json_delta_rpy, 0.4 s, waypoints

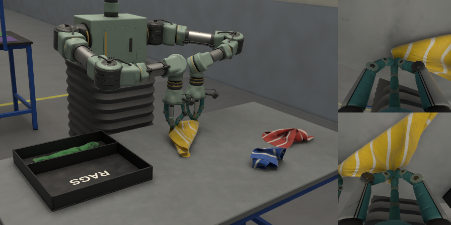R 419 63 71, 0 0 -100, -33 -94 0, 1, tips 0 -10 145, 6 2 146, -7 4 146. L 362 221 50, 0 0 -100, 85 -53 0, 0, tips 0 7 146, 6 -6 147, -6 -4 147. Base. Camera 1593 -843 655, -75 57 -34, 59 81 4

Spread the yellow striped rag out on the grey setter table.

{"right": {"position": {"x": 0.0, "y": 0.1, "z": 4.2}, "rotation": {"roll": 0.0, "pitch": 0.1, "yaw": 0.0}, "grip": 0.18, "thumb": {"thumb_x": 0.0, "thumb_y": 20.8, "thumb_z": -13.0}, "index": {"index_x": -28.6, "index_y": -15.0, "index_z": -25.3}, "middle": {"middle_x": 29.5, "middle_y": -16.8, "middle_z": -25.8}}, "left": {"position": {"x": 0.1, "y": -0.2, "z": -0.1}, "grip": 0.23, "thumb": {"thumb_x": 0.0, "thumb_y": -25.4, "thumb_z": -16.7}, "index": {"index_x": -30.4, "index_y": 19.1, "index_z": -26.7}, "middle": {"middle_x": 29.8, "middle_y": 18.1, "middle_z": -27.4}}, "base": {"forward": 0.0, "left": 0.2, "turn_left": 0.0}}
